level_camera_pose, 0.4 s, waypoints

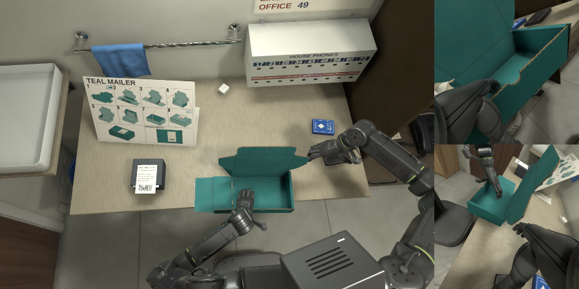R 406 1099 392, 29 93 -21, -92 34 21, 81, tips 13 -31 89, 18 110 90, 4 111 91, -11 111 88, -26 105 70. L 119 1245 245, 11 99 -10, -17 -8 -98, 81, tips 12 31 89, 17 -110 90, 3 -111 90, -11 -111 88, -26 -105 70. Base. Camera 2052, -1 92 39, 100 1 0
R602775348529593479408534521081t500500500i500500500m500500500r500500500l500500500 L530811311511599490483492402081t500500500i500500500m500500500r500500500l500500500 B500500500

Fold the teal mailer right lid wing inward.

R596775343527591469409534523081l501500500 L530814310511598482483484403081t501499500m501523511l500499499
